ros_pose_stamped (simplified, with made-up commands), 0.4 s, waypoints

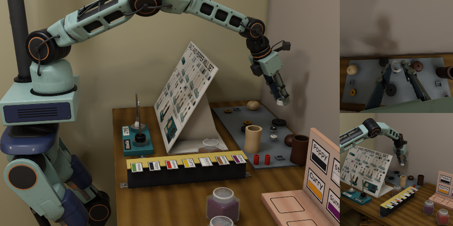R 795 -54 150, 48 11 -87, 23 -97 1, 36. Base. Camera 235 -1287 599, 13 92 -36, 99 -14 -1
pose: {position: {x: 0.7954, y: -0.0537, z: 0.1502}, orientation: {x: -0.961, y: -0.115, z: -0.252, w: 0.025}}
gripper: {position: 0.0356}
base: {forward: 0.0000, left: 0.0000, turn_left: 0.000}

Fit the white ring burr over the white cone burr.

pose: {position: {x: 0.7198, y: -0.0340, z: 0.2511}, orientation: {x: -0.913, y: -0.325, z: -0.235, w: 0.078}}
gripper: {position: 0.0297}
